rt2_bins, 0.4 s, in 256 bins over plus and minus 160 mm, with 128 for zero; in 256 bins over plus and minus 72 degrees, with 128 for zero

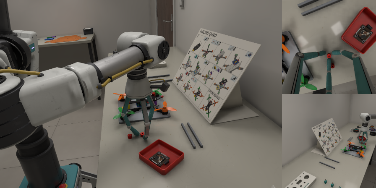R 506 -281 13, 1 0 -100, -75 -66 -1, 24, tips 0 -18 199, 16 9 200, -16 9 200. Base. Camera 468 -860 428, 7 90 -42, 99 -11 -8

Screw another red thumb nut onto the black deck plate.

0 128 128 128 128 128 128 240 128 133 128 122 126 128 134 125 128 128 128 128
